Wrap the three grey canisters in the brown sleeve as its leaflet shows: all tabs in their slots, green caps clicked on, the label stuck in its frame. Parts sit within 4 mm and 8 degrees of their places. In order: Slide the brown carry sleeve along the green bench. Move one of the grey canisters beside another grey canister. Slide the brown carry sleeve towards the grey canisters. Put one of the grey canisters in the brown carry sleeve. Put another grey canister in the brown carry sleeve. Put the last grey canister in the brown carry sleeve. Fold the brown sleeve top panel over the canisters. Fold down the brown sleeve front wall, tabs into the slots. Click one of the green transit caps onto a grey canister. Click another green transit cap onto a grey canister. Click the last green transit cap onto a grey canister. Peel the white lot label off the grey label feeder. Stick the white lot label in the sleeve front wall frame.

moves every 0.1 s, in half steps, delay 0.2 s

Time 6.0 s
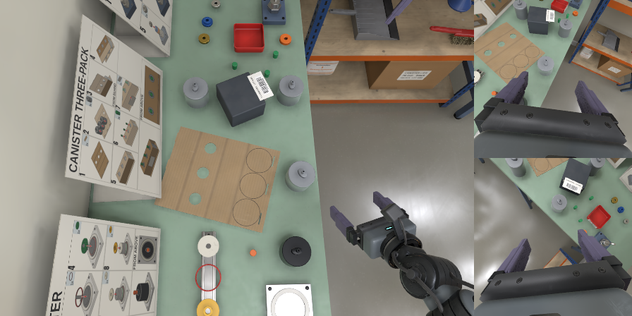C571 R582661402463590476420483557094e672583453 L565678285475569568595502532094e646631199

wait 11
B502498494
B508492479
B514486462
B516483454
B514485459
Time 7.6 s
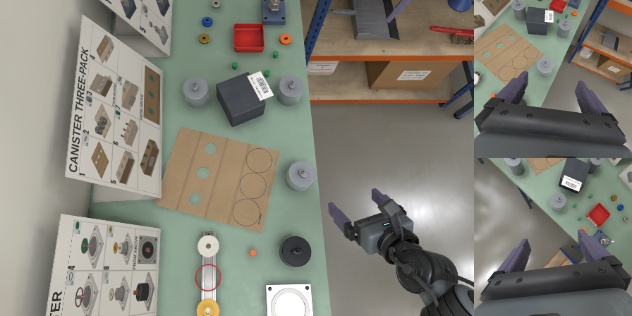C571 R584662406463590477421483559094e674583455 L564678288477569569596502529094e642631202

B509491476
hold
hold
hold
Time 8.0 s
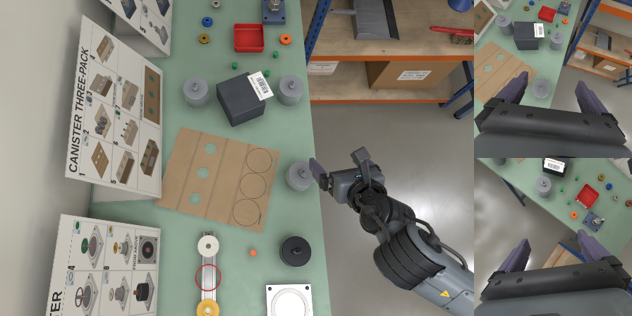C571 R589661425460590481429483568094e685582462 L556678311485569571598502518094e624631215

hold
hold
hold
hold
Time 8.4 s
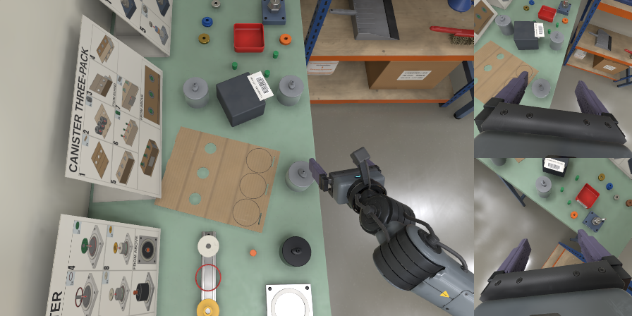C571 R589661424460590481429483568094e685583462 L556678310485569571598502519094e624631214

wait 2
R483482477495502503500 L474480493500488500496
R466462454489504506494 L447460485500476500489
R453450438486506509500 L426446478498470499500
R449446431484506510491 L421442478500466497483
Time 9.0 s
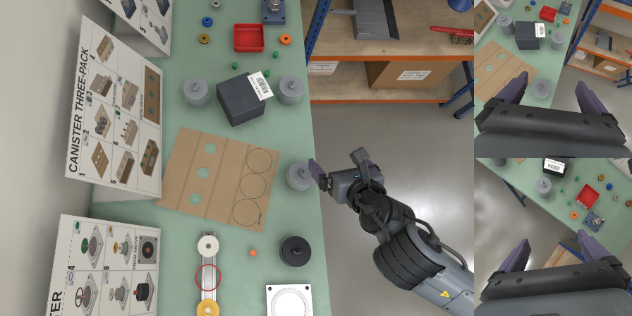C571 R587658421459589479430483569094e683588461 L553675309481569570597502525094e623630214

R447442427482506511500 L419438477500464497500
R447440427482506511493 L419438474498464499486
R447442427484506510500 L418440476498464499500
R446442429484506510497 L418440476500462500493e466482524
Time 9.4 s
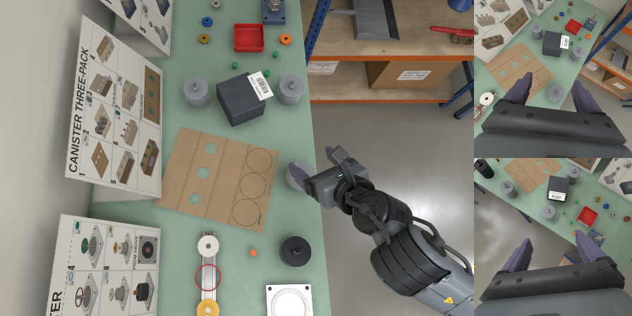C571 R576646406451582471434487574081e674600457 L535662304465570563587501548072e616625216

R446440429482506511500 L419438474500462500500e463480527
R447442430482508511496e439514479 L422440474498464499494e459474528
R446442429482506511500e439506479 L419438474498464499500
R447440430482506511497 L420438476498464499494
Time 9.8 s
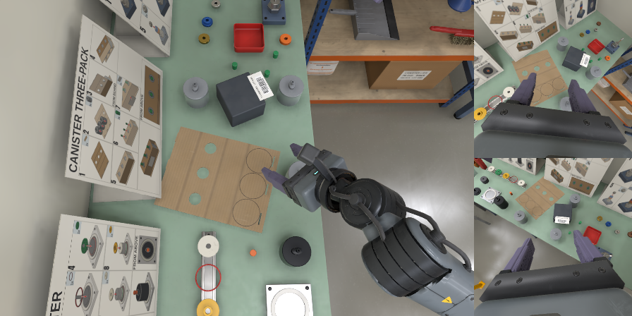C571 R564633390443573463439492579074e660607452 L517649298450570550571500571059e608620222

R450442430484506510500 L422438474498464499500
R452446434484506510500 L423440473498462499494
R458454448486506509500 L422440474500464500500
R473468463492504506500 L428444476500466500497
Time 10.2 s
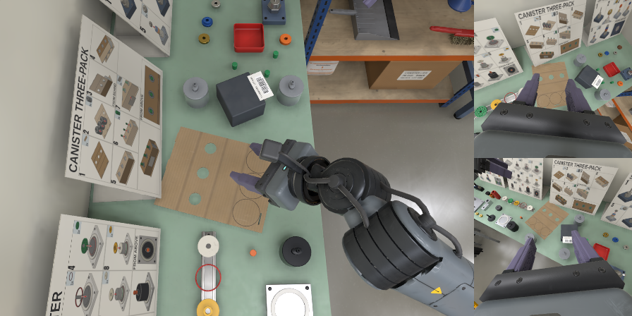C571 R552621374436564458443497582071e646610444 L500635293439571534549500587047e598611229

R487484481 L443454480498472499500
R497496495499500502500 L459466486498480499500
L480484493500490500500
L494496498500496500500
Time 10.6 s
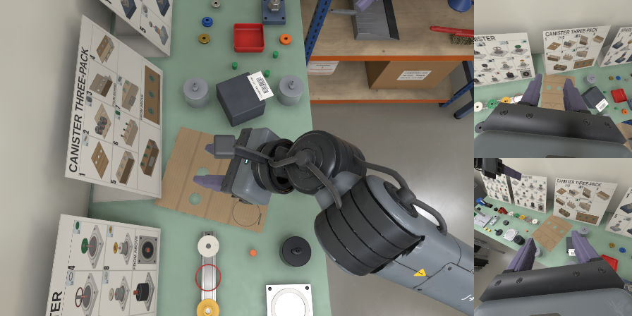C571 R547615368432559456445500584071e641610441 L485624288433572519527500596044e591601237

R500500500
hold
hold
hold
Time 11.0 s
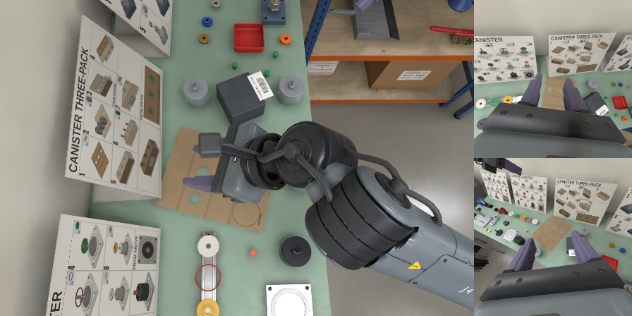C571 R547615368432559456445500584071e641610441 L484623287433572517524500597044e590600237

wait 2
R500504500 L500504500
R500512500e501514498 L500510500e502516501
R500520500e500522497 L500520500e500524503
R500526500e498528499 L500528500e502530501
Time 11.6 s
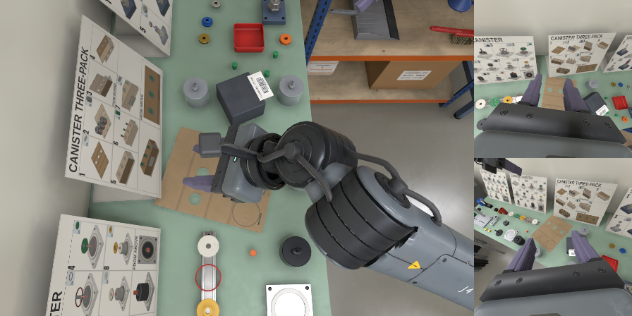C571 R547615368432559456445500583071e641611441 L484623287433572517524500597044e591600237

R500532500e500534500 L500532500e500534500
R500540500e500540500 L500540500e500540500
R500546500e503544500 L500546500e501542498
R500548500e506544500 L500548500e503544497
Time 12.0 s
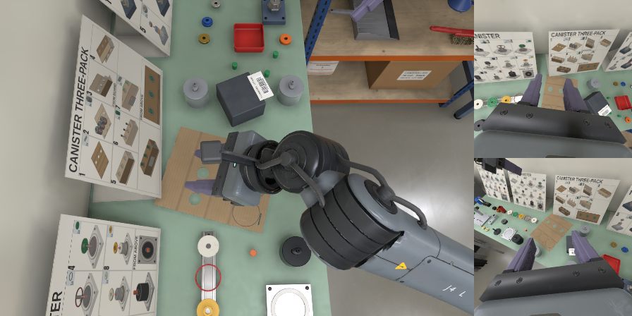C571 R547622368432559456445500584071e642617441 L484630288433572517524500597044e591607238

R500542500e504540501 L500544500e501542498
R500538500e502538501 L500538500e501538498
R500538500e500538500 L500536500e500538500
R500540500e500540500 L500538500e500540500
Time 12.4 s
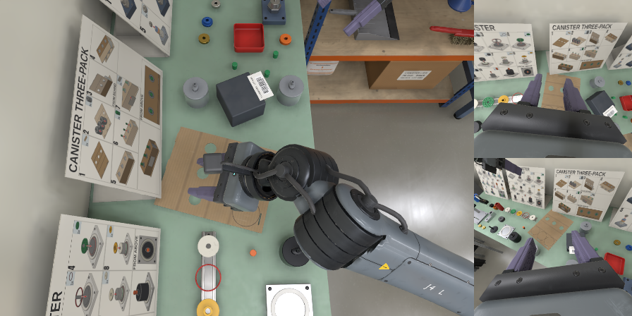C571 R547632368432559456445500584071e642626441 L484640287433572517524500597044e591616237

R500540500e500540500 L500542500e500540500
R500538500e500538500 L500538500e500538500
R500536500e500538500 L500536500e498538499
R500540500e500540500 L500540500e500540500
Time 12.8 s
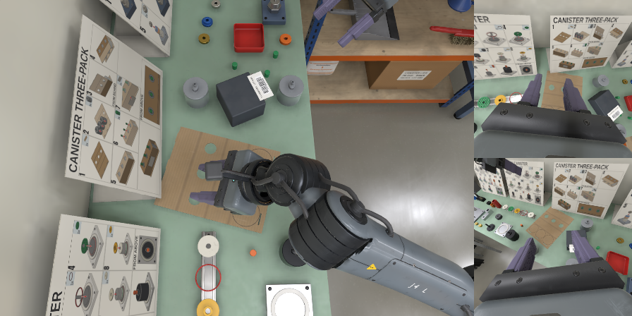C571 R547641368432559456445500584071e642635441 L484649287433572517524500597044e591625237

R500540500e500540500 L500540500e500540500
R500538500e500538500 L500538500e500538500
R500538500e500538500 L500538500e500538500
R500538500e500538500 L500538500e500538500
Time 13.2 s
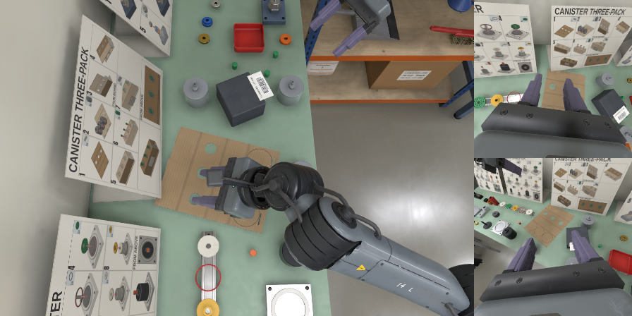C571 R547650368432559456445500584071e642643441 L484657287433572517524500597044e591633237

R500538500e500538500 L500538500e500538500
R500538500e500538500 L500538500e500538500
R500538500e500538500 L500538500e500538500
R500538500e500538500 L500538500e500538500
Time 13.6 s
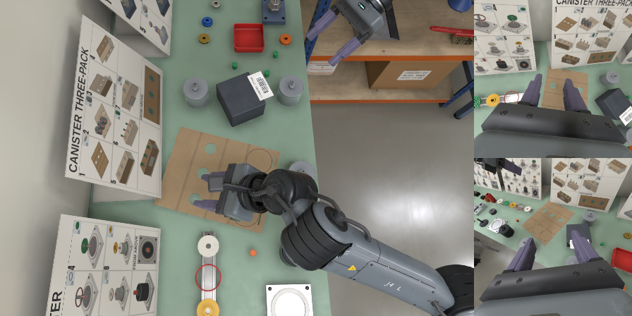C571 R547659368432559456445500584071e642654441 L484667287433572517524500597044e591644237

R500536500e500538500 L500536500e500538500
R500536500e500536500 L500536500e500538500
R500536500e499536502 L500536500e500538500
R500540500e500540500 L500540500e498540499
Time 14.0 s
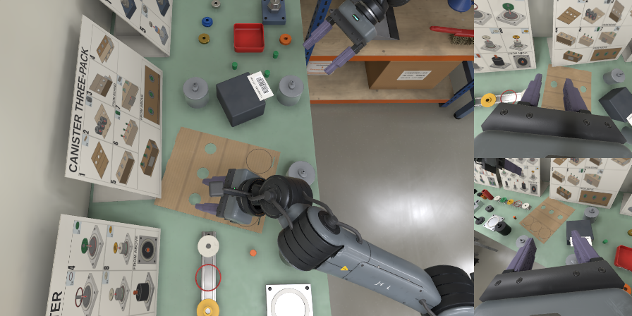C571 R547666368432559456445500584071e642660441 L484674287433572517524500597044e591650237

R500540500e500542500 L500540500e498540499
R500540500e500540500 L500540500e500540500
R500538500e500540500 L500538500e500540500
R500540500e500540500 L500540500e500540500
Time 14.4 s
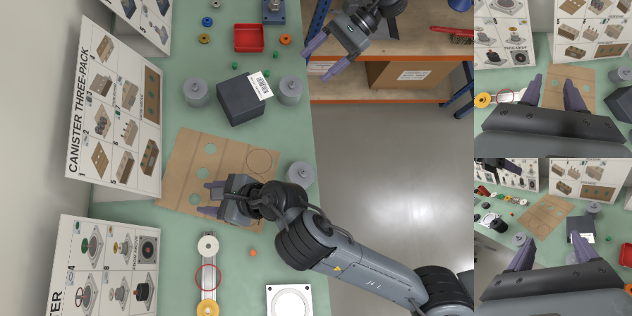C571 R547675368432559456445500584071e642669441 L484683287433572517524500597044e591659237

R500542500e500540500 L500542500e500542500
R500542500e500540500 L500542500e501542498
R500540500e500540500 L500540500e500540500
R500538500e500540500 L500538500e500540500
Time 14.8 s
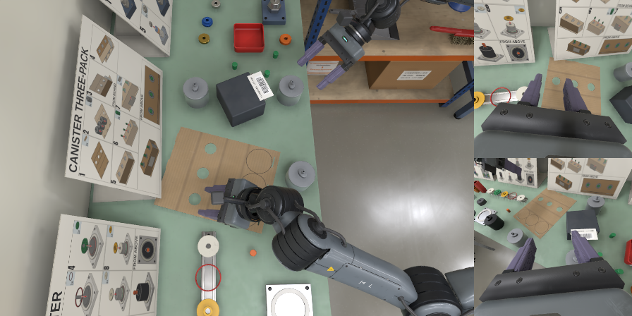C571 R547685368432559456445500584071e642680441 L484693287433572517524500597044e591670237

R500538500e500540500 L500538500e500540500
R500534500e497536500 L500534500e499536502
R500526500e494532500 L500526500e497532500
R500518500e494522500 L500518500e497522500
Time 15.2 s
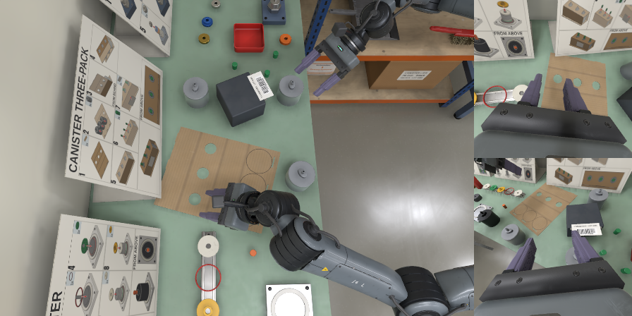C571 R547693368432559456445500584071e642687441 L484700287433572517524500597044e591677237

R500510500e498512499 L500510500e500512500
R500504500
hold
hold
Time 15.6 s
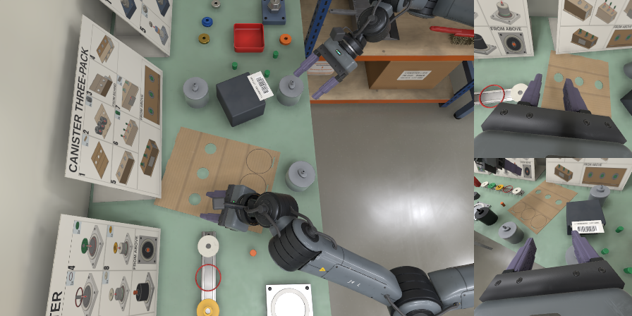C571 R547696368432559456445500583071e641692441 L484703287433572517524500597044e591682238

hold
hold
hold
hold
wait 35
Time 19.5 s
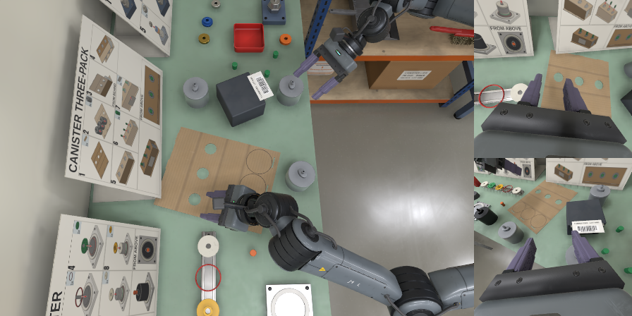C571 R547696368432559456445500584071e641692441 L484703287433572517524500597044e591682238

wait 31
L486524504499500502497
L471550506
L465566509
L464568508500502500496
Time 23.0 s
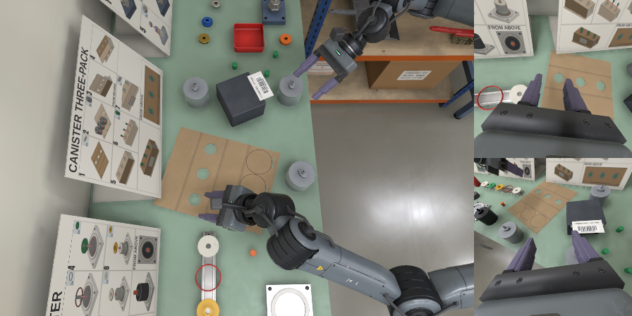C571 R547696368432559456445500584071e641692441 L482707288433572517524500597044e591682238

L469560505
L478542504
L487522502500500503500
hold
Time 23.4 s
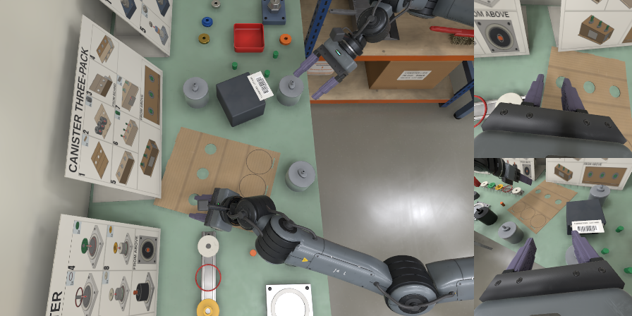C571 R547696368432559456445500584071e641692441 L475721289433572517525500597037e590682243

hold
hold
hold
hold
hold
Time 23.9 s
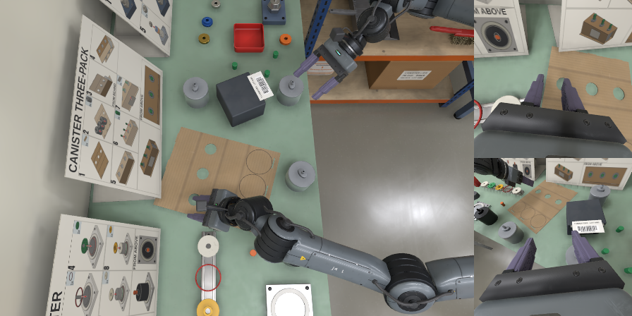C571 R547696368432559456445500584071e641692441 L474722289432572517525500597037e590682244

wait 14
L486518504
L475536507
L475538507
L480532504
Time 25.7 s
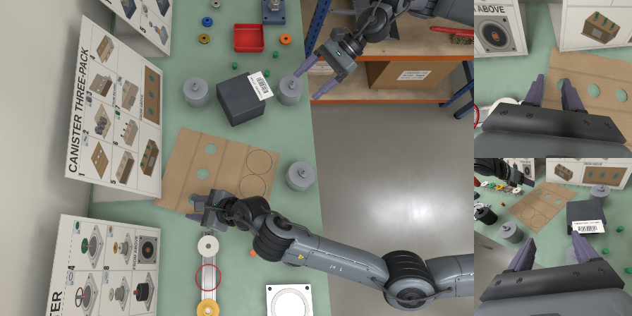C571 R547696368432559456445500584071e641692441 L472725290433572517525500597037e589681245

L490528502
L497524500
L500514500
L500504500
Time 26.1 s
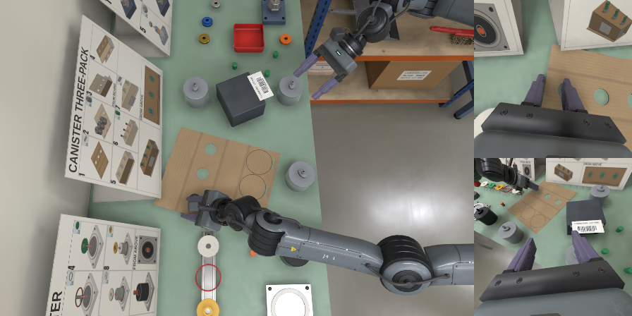C571 R547696368432559456445500584071e641692441 L468733291432572517525500597037e588679253

hold
L500502500500500500463
hold
hold
hold
